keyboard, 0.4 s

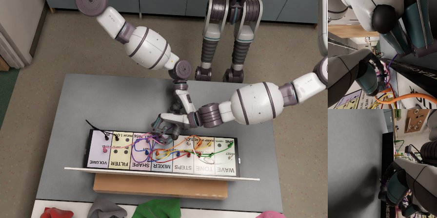R 82 1172 472, -48 67 -57, 71 -8 -70, 0, tips 23 43 133, 27 70 135, 9 56 78. L -1 1108 385, -57 54 -62, 76 5 -65, 0, tips 23 -44 134, 31 -68 137, 9 -56 79. Base. Camera 1194, 2 90 43, 100 -3 0

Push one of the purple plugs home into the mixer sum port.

R> a26 r8 w19 i4 e3 l2
